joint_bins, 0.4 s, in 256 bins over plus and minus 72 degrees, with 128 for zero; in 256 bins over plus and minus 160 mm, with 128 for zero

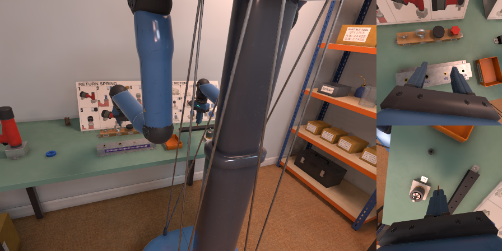R joints -11 5 96 0 -101 64, 462 -138 107, 1 0 -100, 80 60 1, 1. L joints 21 -14 116 18 -78 144, 440 280 141, 48 -13 -87, -26 -96 0, 58. Torso joints 779. Base. Camera -538 319 603, 84 -33 -43, -33 -94 8

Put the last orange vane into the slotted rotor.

134 114 147 128 122 188 1 128 128 128 128 128 128 158 128 128 128 128
